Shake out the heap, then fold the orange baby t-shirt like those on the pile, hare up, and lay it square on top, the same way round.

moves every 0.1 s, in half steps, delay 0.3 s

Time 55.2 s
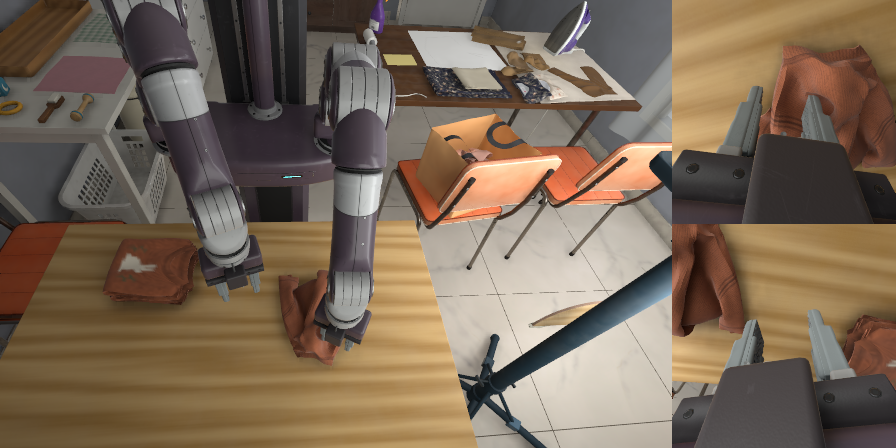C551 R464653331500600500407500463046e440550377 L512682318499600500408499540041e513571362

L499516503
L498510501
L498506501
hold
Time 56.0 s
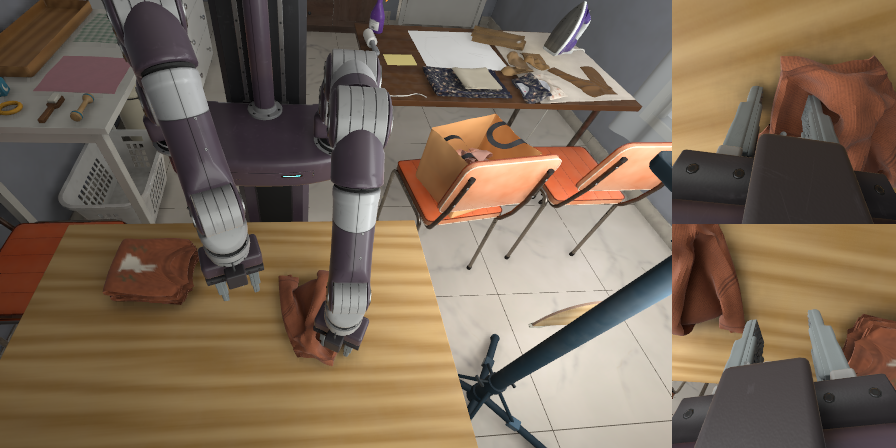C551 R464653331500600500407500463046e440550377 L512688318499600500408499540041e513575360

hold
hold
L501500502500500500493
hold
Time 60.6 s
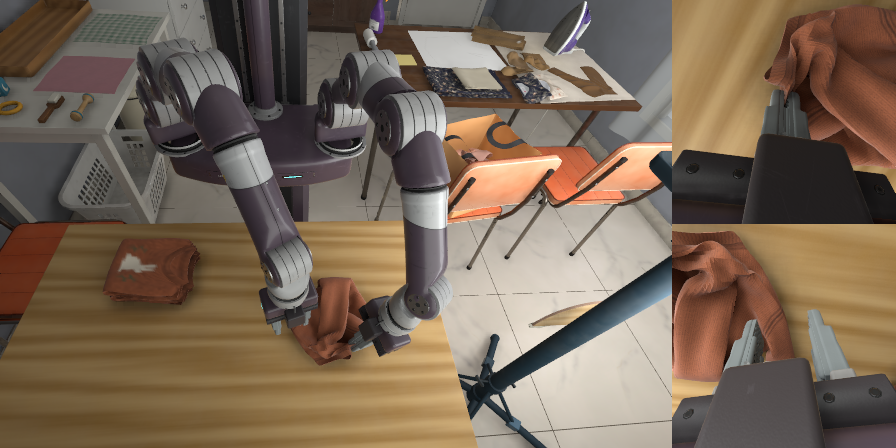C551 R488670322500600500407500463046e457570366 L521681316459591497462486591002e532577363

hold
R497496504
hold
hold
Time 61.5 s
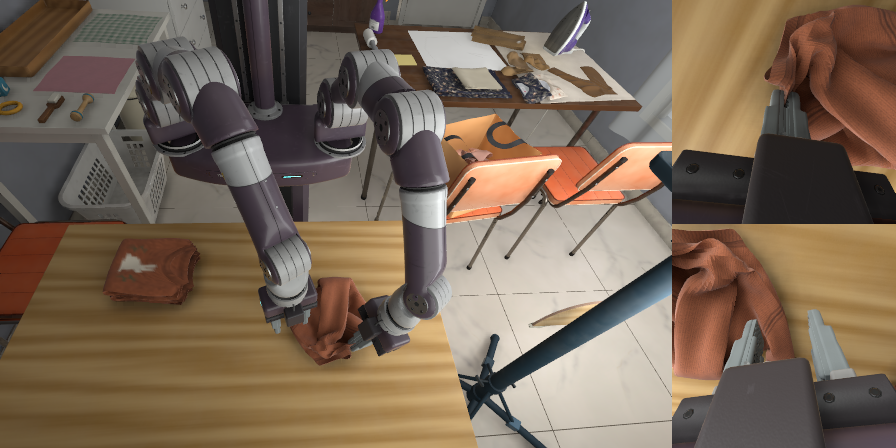C551 R488670323500600500407500463046e457569367 L521681316460591497462486591002e532577363

R520540490499490498500
R517536494499490498500
R510532497499490498500
R504526498
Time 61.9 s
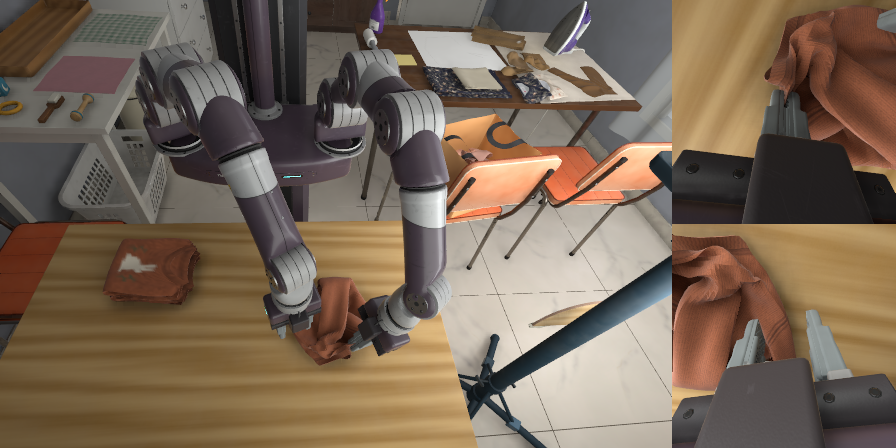C551 R492677320500600500410500457043e460577364 L521681316460591497461486591002e532577363

R500524500500498500500
R498522501
R499520503
R498516501
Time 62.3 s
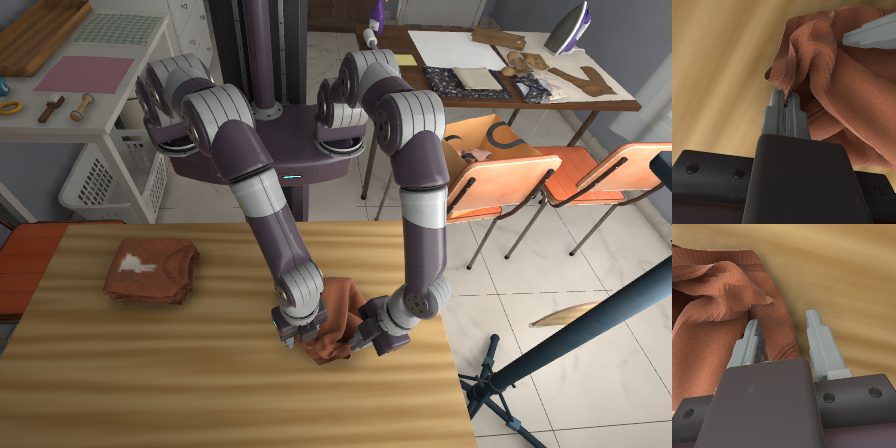C551 R494684320500600500412500453043e462582362 L521681316460591497462486591002e532576363

R498514501
R497516504
hold
hold
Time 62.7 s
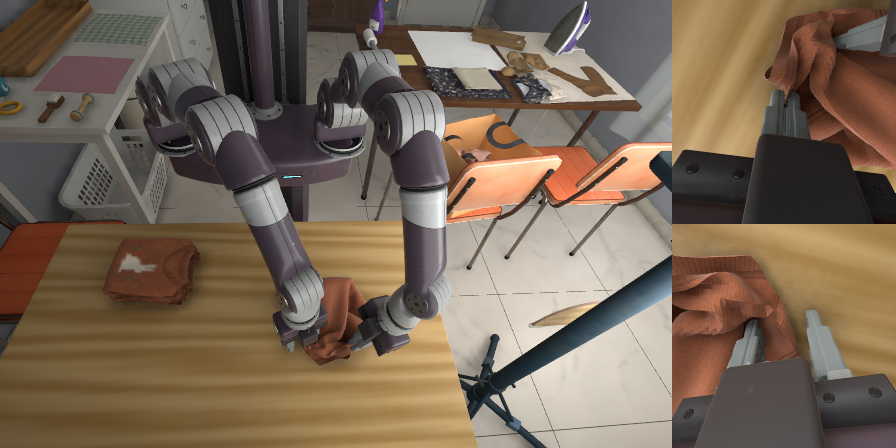C551 R494686320500600500412500453043e462584362 L521681316460591497462486591002e532577363

R496510502499500503495
R496504502499500503489
R496504502
R495504503499500503494
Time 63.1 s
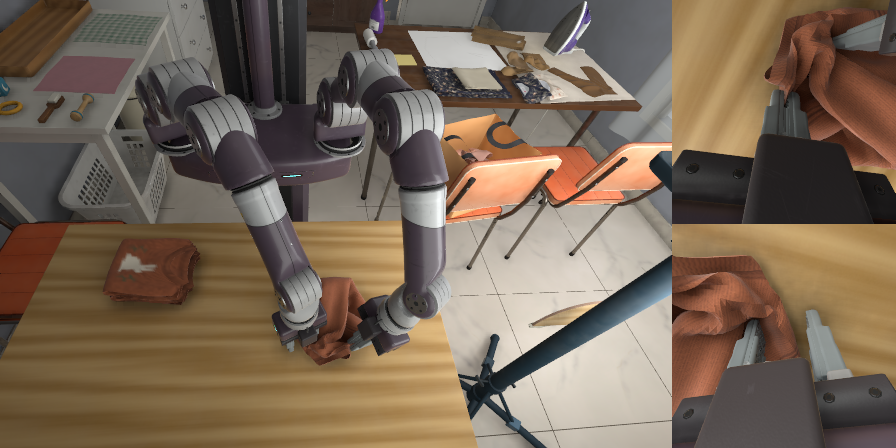C551 R494686320501600500412501453041e462584362 L521681316460591497462486591002e532577363

L496496502500502500500
R495504503500500500497
L498498501
hold
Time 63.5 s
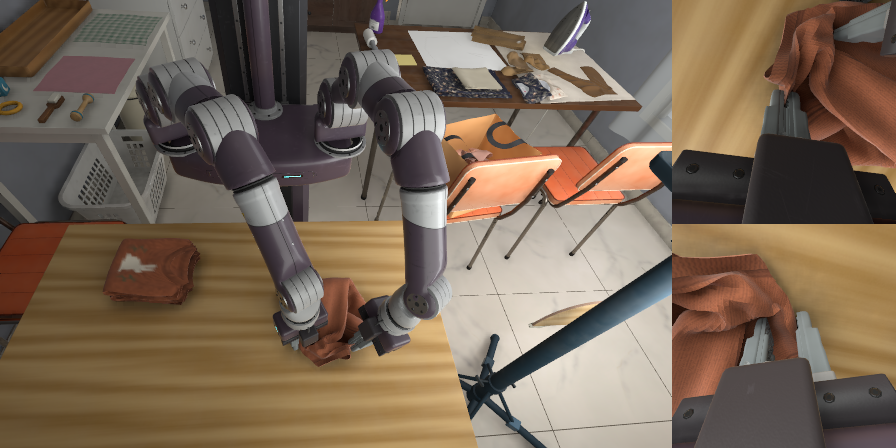C551 R494686320501600500412500453026e462584362 L521681316460591497462486591002e532577363

hold
R496504502499500503495
hold
hold
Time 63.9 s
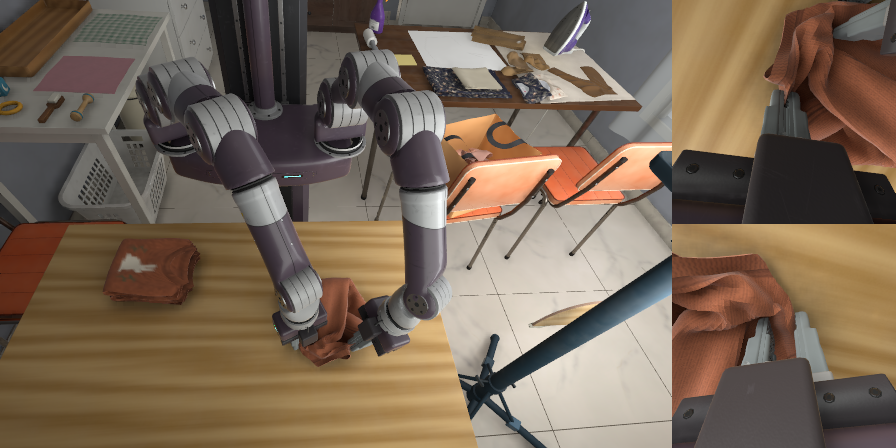C551 R494686320501600500412501453023e462584362 L521681316460591497462486592002e532577363

hold
R495504503501500502493
hold
hold
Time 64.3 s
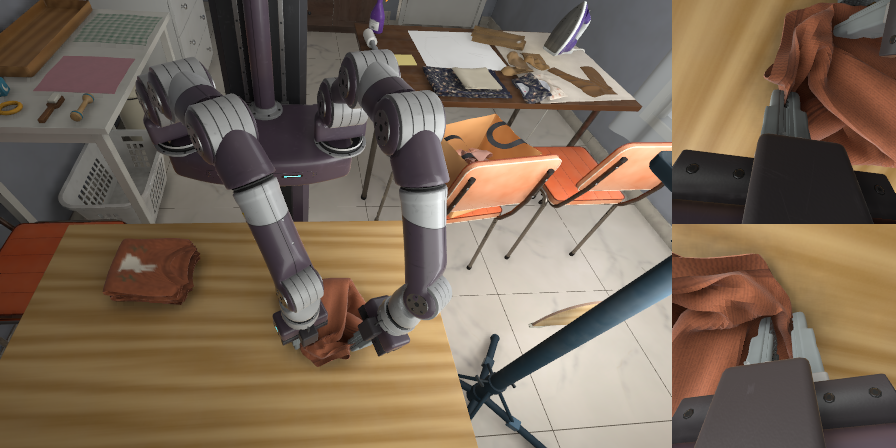C551 R494686320501600500412500453019e462584362 L521681316460591497462486592002e532577363

hold
R496504502500500500496
hold
hold
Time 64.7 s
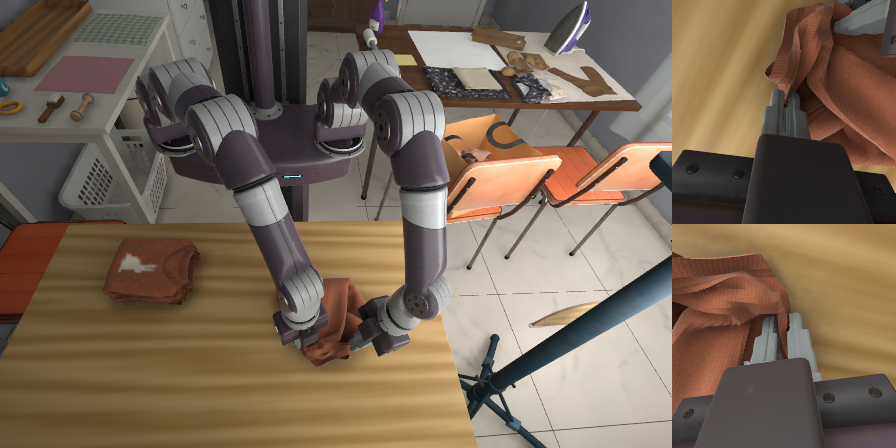C551 R494686320500600500412500453012e462584362 L521681316460591497462486592002e532577363

hold
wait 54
R492490502500488500500 L502490504497504495500
R486474503500476500500 L503480505497510490500
R485462501498470501495 L502472508498512487500
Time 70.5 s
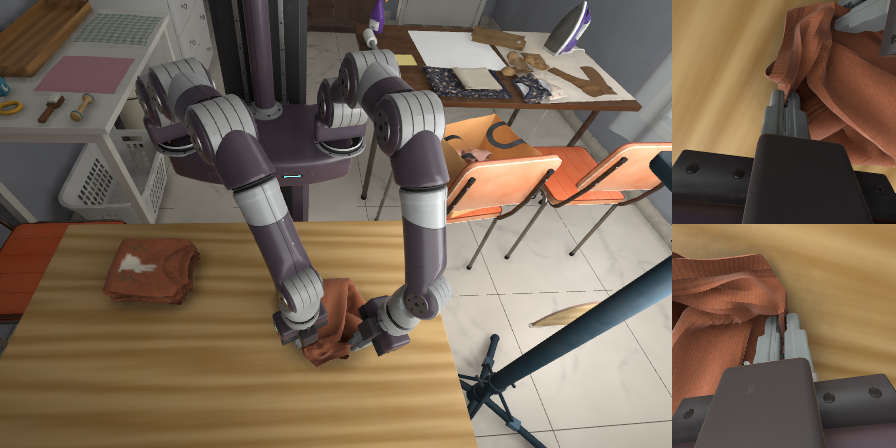C551 R494686320500600500412500453008e462584362 L521681316460591497462486592002e532577363

R486458503498468501500 L501472511497512486500
R488458504500468500500 L503470510495512487500
R490456503500468500500 L503468510498512487500
R490456503500468500500 L502466513500512487500
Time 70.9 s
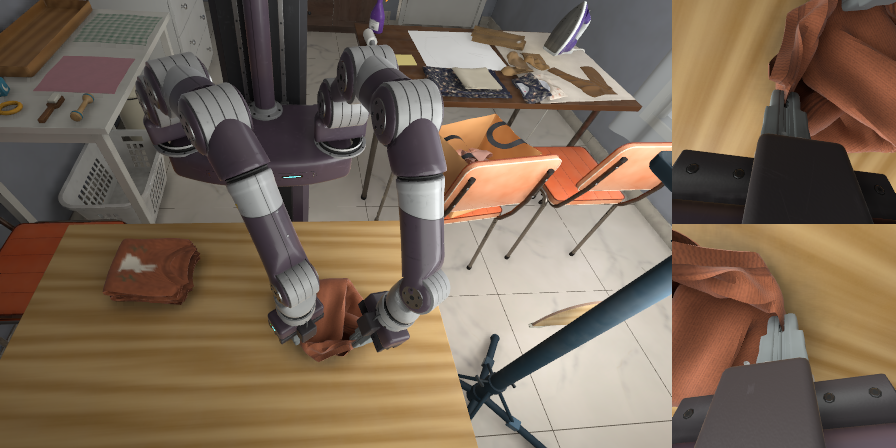C551 R491680320500600500423500436003e460578363 L522677317467594498468491594002e529571365

R490456503500470500500 L501466515501510488500
R488456508501470502500 L500464518499508489500
R490456512501470502500 L501464520499508489500
R492456515500470500500 L502462521501508488500
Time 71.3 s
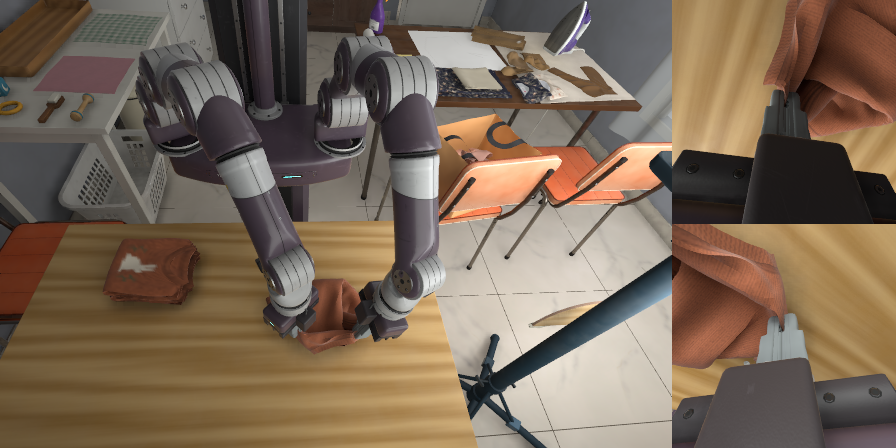C551 R489669320501600500443500418003e457571365 L523669320476597499476495597002e526565369

R491456518500468500500 L501458524501508488500
R490454521500468500500 L500456527501508488500
R492454524500470500500 L501456529501508488500
R494454528501470502500 L502456530501508488500
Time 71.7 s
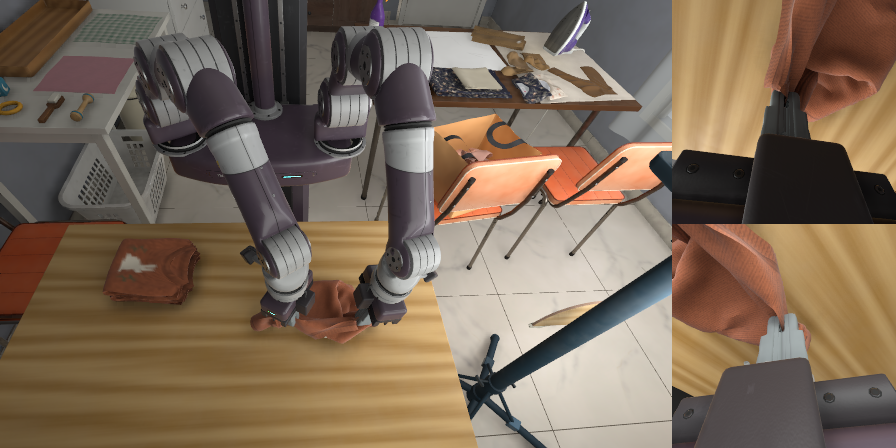C551 R488661323500600500460500408003e455564369 L523662324483599499481497598002e523557374

R494454528501470502500 L501454533502508490500
R493452530501470502500 L502452535502508490500
R494452532500470500500 L501450538501508488500
R493452535500468500500 L499446538501510488500
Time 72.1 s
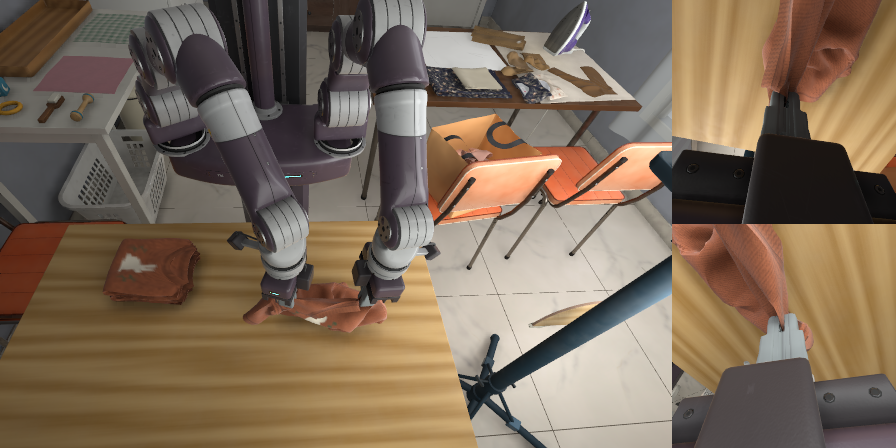C551 R487652328500600500482500402003e452557375 L524652330491600500486499599002e520550382

R495454534501470502500 L501450538501508488500
R496470522501482502500 L501468524
L500488509501502497500
R497500499
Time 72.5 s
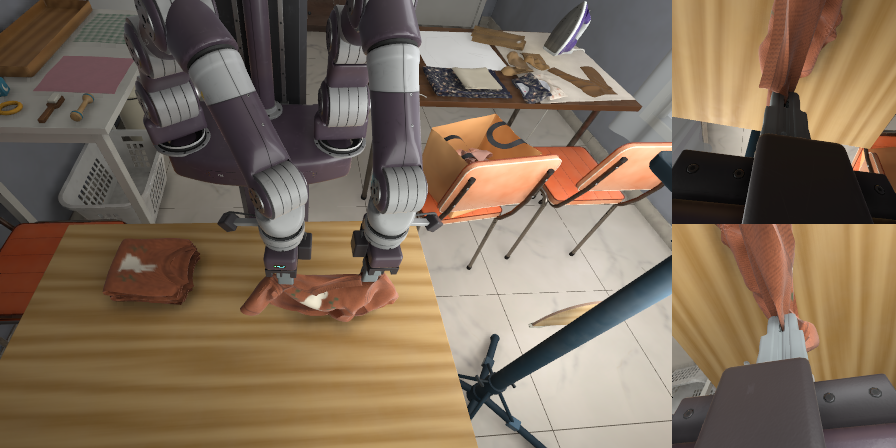C551 R486641336500600499506499400003e449549382 L524641338500600499492501600002e517542393

hold
hold
R497494504 L499494503
R496486502e501486497 L499484503e501484497
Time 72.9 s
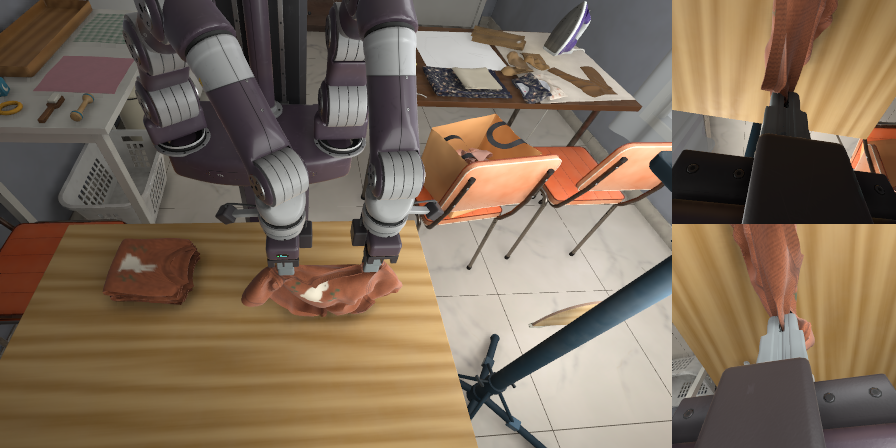C551 R486640336500600500507500400003e448549382 L524641338500600500493500600002e517542394

R496474500e502472495 L501472502e502472495
R497464499e502462495 L500464500e502462495
R498456501e501458497 L500454500e501456497
R496446502e500452500 L499446503e500452500
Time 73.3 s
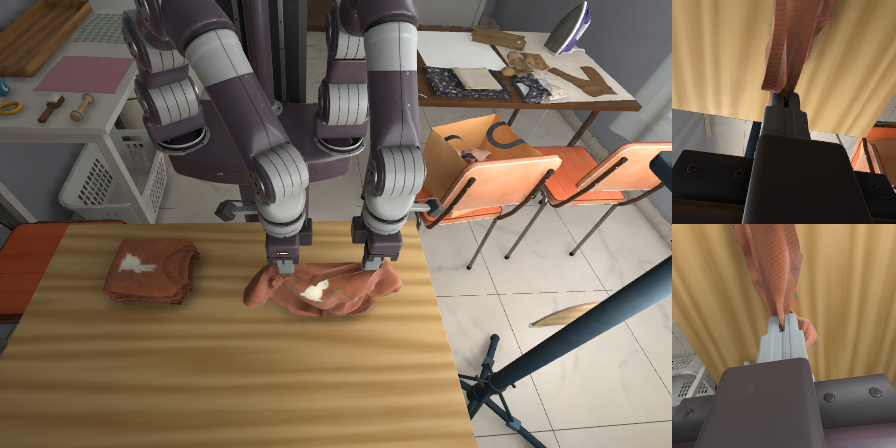C551 R486636336500600500507500400003e448545382 L524636339500600500493500600002e517538394

R496442502e498450501 L499442503e499450503
R496446502e499454498 L498444501e500452500
R498454501e501458497 L500452500e501456497
R497456499e501458497 L500456500e501458497
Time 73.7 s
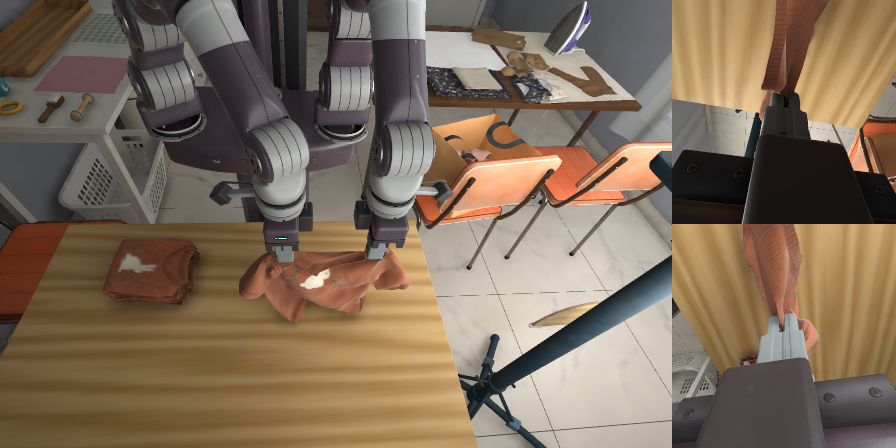C551 R486625336500600500507500400003e448535383 L524625339500600500493500600002e517528395

R497456499e501458497 L500456500e501458497
R496456502e501458497 L499454503e499458498
R496456502e501458497 L499456503e501458497
R496456502e501458497 L499456503e501458497
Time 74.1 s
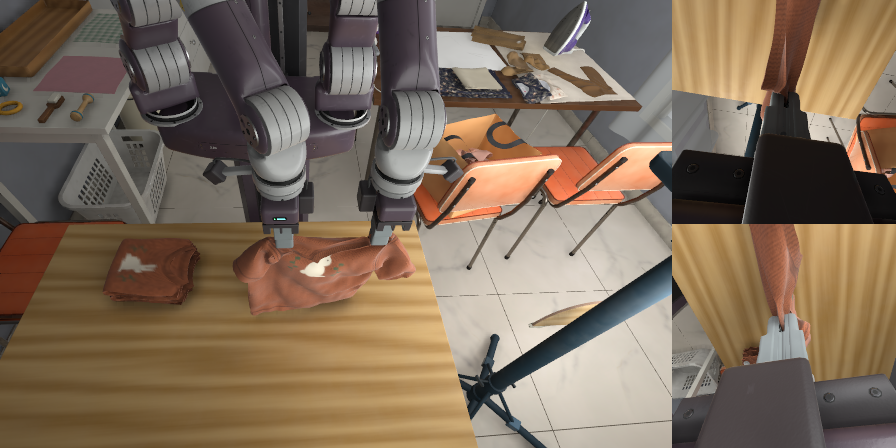C551 R486615336500600500507500400003e448526383 L524615338500600500493500600002e517518395

R496458502e501458497 L498456501e501458497
R496456502e501458497 L500454500e501458497
R496458502e501460497 L500458500e501458497
R496460502e501460497 L499460503e501458497
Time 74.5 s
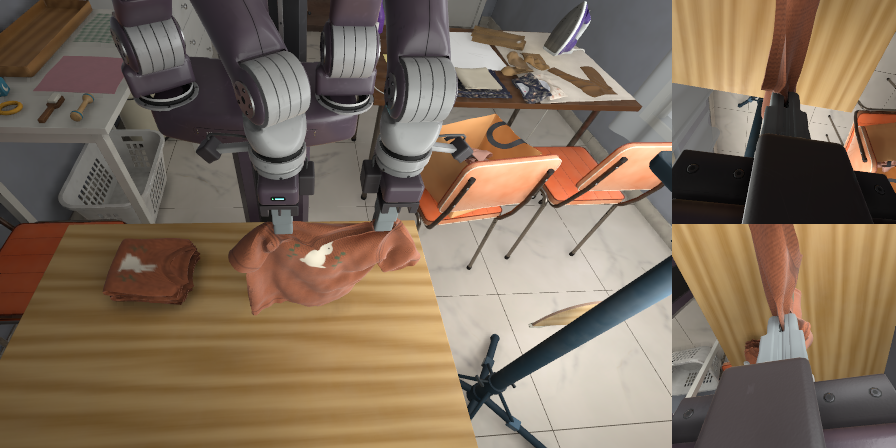C551 R486607336500600500507500400003e448516383 L524607339500600500493500600002e516509395

R496456502e501458497 L499456503e501458497
R496456500e501458497 L498454501e501458497
R497460499e502460495 L500458500e500458496
R498468501e504462494 L500468500e503460492
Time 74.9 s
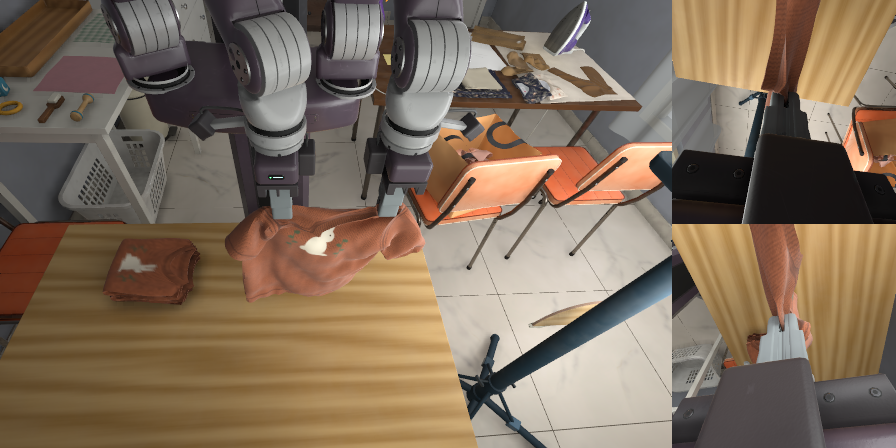C551 R486598336500600500507500400003e448507383 L524598339500600500493500600002e517500395

R496478502e504472494 L498478501e501472493
R496490502 L499490503
L499496503
hold
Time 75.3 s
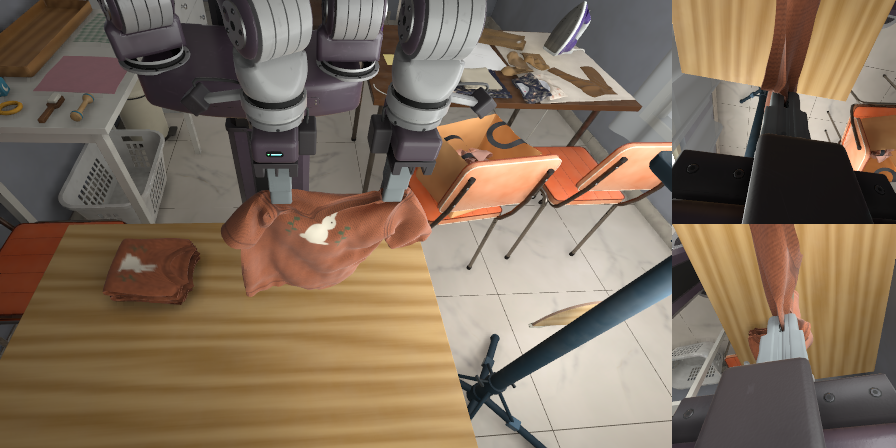C551 R486591336500600500507500400003e449499382 L524591338500600500493500600002e517492394

hold
hold
hold
hold
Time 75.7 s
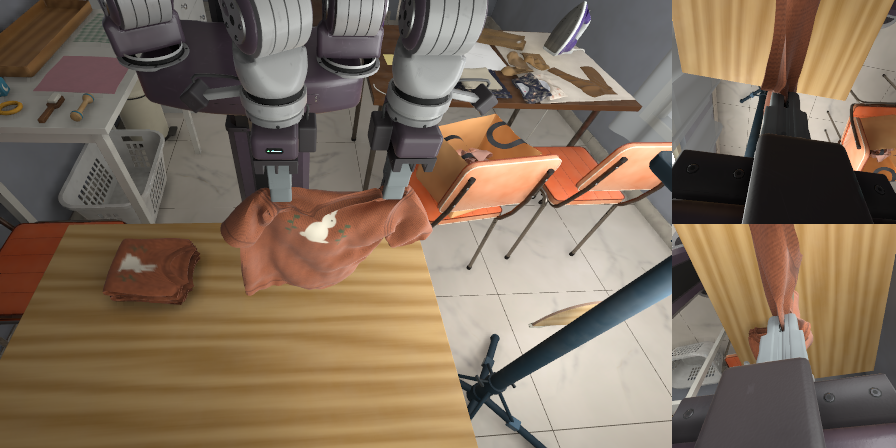C551 R486590336500600500507500400003e448499382 L524591339500600500493500600002e517492394

hold
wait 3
R488496520 L499494521
R479490538 L499490538
R478486549 L499486550
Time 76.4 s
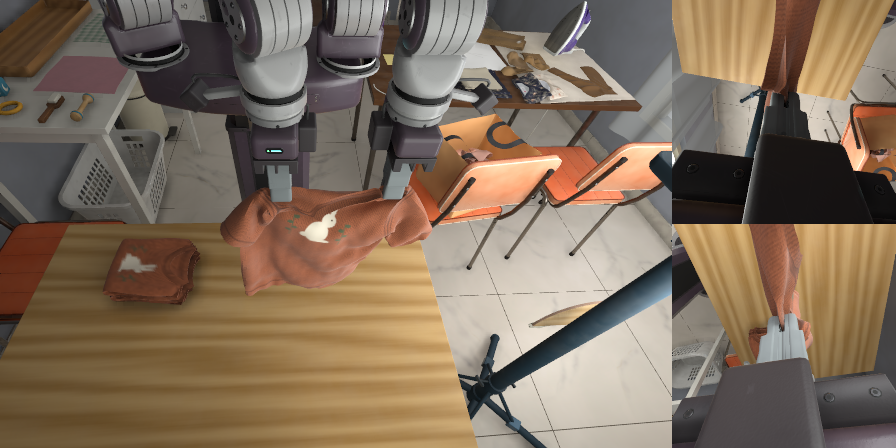C551 R486590336500600500507500400003e448499382 L524591339500600500493500600002e517491394

R484500535503500501500 L501500538
R494574458 L510572457
R504644384 L515640380
R503622391 L514620390
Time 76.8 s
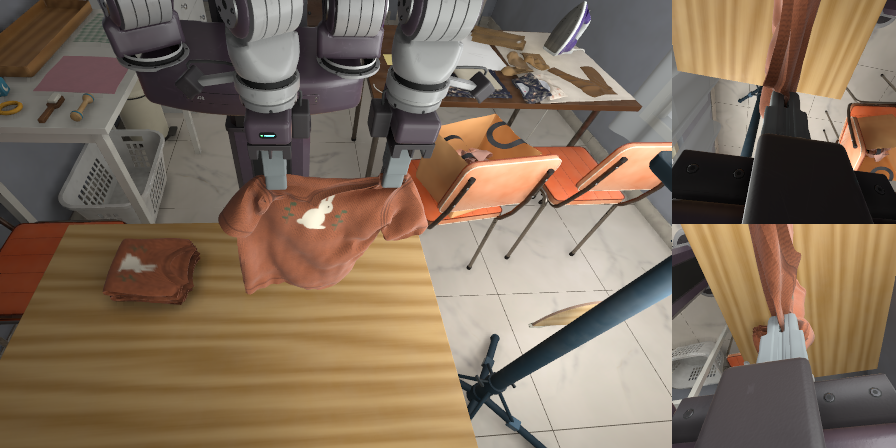C551 R483589343501600499507499400003e445494388 L524589346500600499493501600002e516489401

R497540459 L507538461
R489420571 L494418572
R481344649 L485344651
R480376624 L488376627
